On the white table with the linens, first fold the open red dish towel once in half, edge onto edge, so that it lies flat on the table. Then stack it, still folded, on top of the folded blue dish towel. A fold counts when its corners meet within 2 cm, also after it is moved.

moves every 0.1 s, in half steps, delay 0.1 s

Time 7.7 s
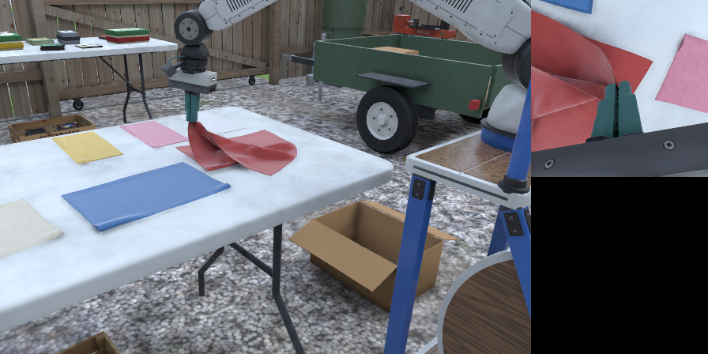C523 R451588535492600503405491531002

R469572515501476502500
R482552508501482502500
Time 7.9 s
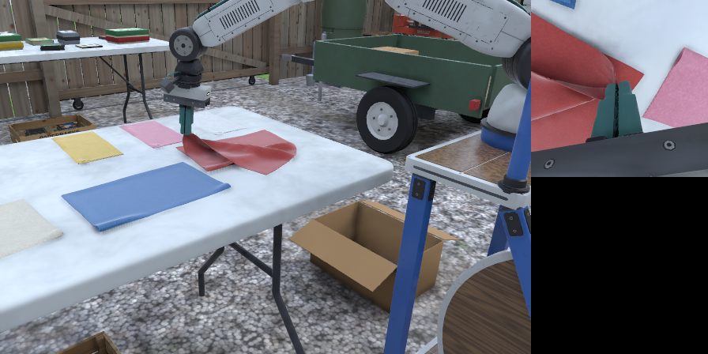C523 R447597537491600503403490520002

R491528505
hold
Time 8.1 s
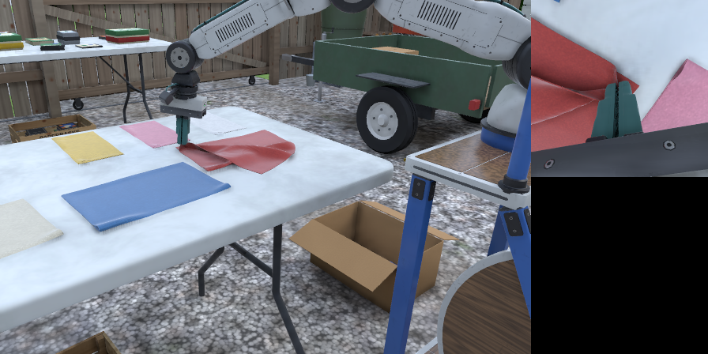C523 R445602538490599502402490515002

hold
hold
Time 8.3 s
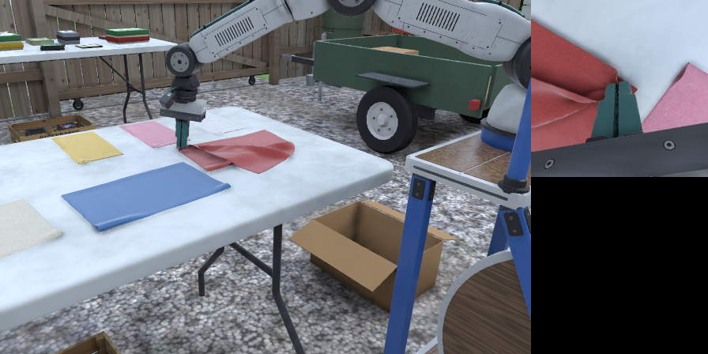C523 R445603538490599502402489515002

R502498499500500500512
hold
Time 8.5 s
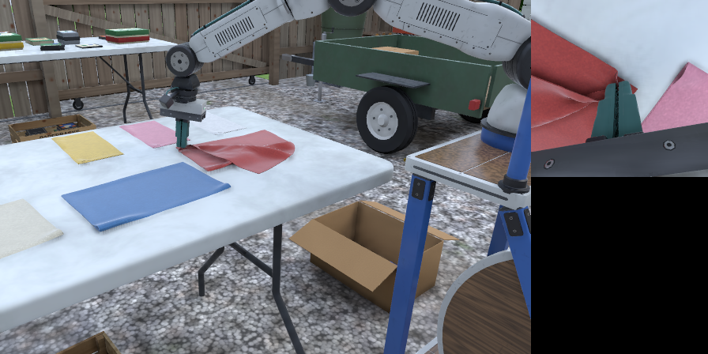C523 R445603538490599502402489515002

R500500500
hold
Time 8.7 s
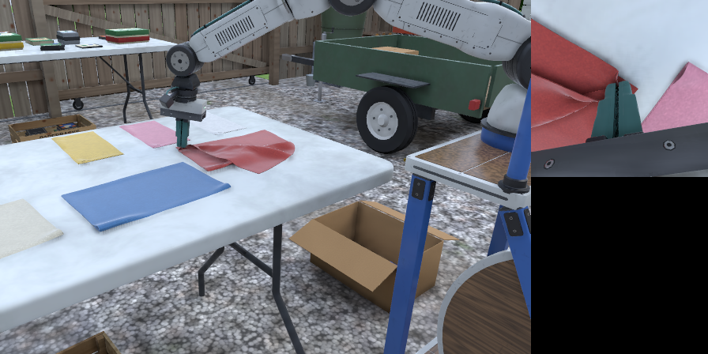C523 R445602538489599502402489515013

hold
R496498500
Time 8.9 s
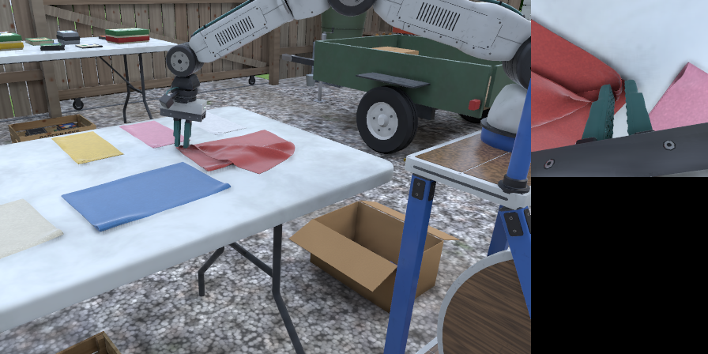C523 R445603538490599502402489515014

R489498501
R483500503
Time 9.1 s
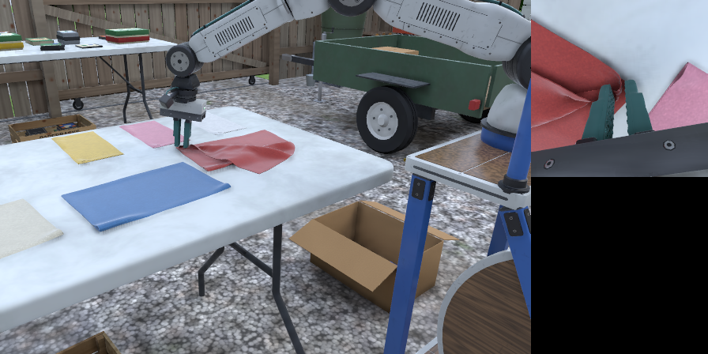C523 R444602538490599502402489515014

R480502502
R477500504
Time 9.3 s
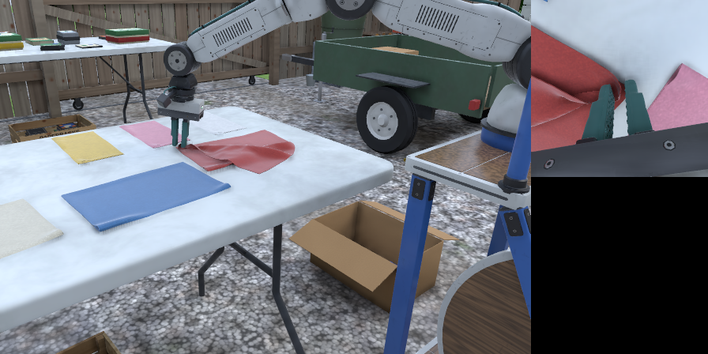C523 R442603539490599502402489515014

R477498504
R477500504
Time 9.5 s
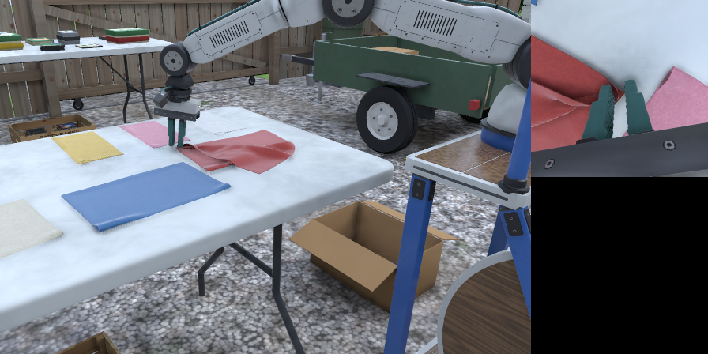C523 R439602539490599502402489515014

R477500504
R494490497500504500500
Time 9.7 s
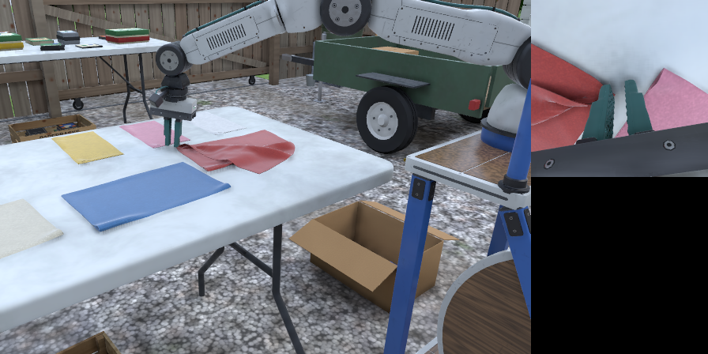C523 R437602539490599502402489515014

R515470487500508500500
R534460474499518498500
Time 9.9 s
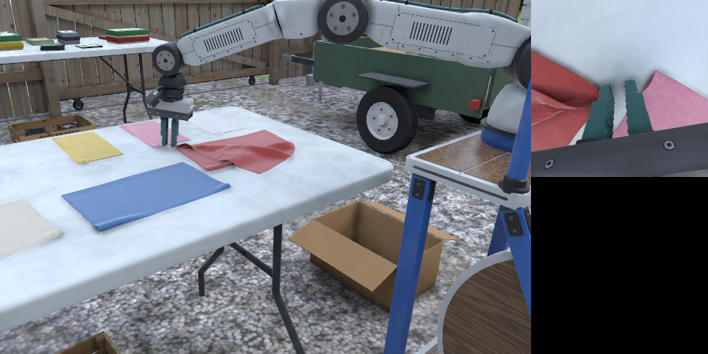C523 R437601539490599502402490517014

R550466467498530497512
R556474461499536498500
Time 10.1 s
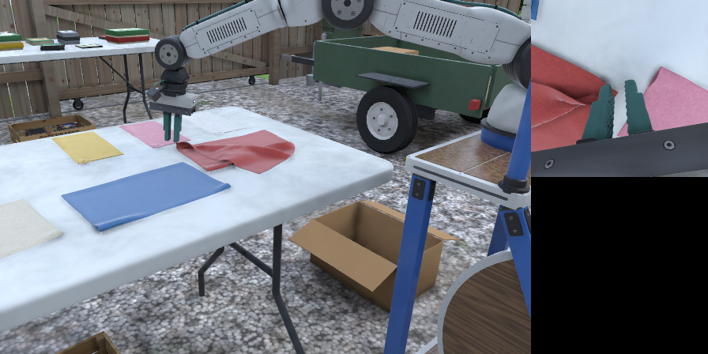C523 R441597535491600503404491525014

R558480460497538499500
R560486459496538498500
